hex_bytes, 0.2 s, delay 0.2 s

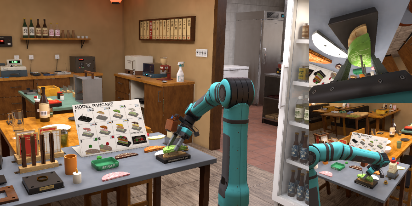R 103 579 1753, -53 79 -30, 51 1 -86, 55. Base. Camera 645, 0 19 98, 100 -1 0

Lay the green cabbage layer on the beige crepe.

80380180380080080096C800800800
